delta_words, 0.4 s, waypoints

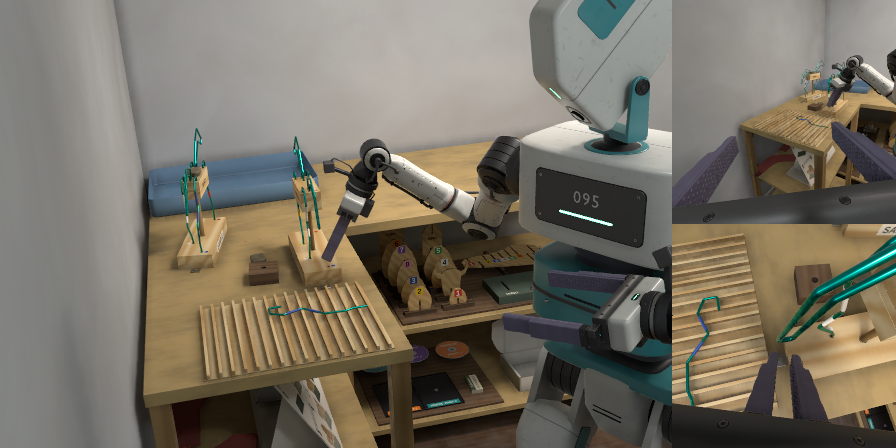R -68 735 1661, -46 89 2, 15 6 99, 17. L 254 550 1027, -74 15 65, 65 -8 76, 128. Base. Camera 1639, -3 37 93, 100 7 0

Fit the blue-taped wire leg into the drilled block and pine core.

R left 29 down 23 near 117 tipnear 5 cw 16 tipright 21 L right 0 B500500500
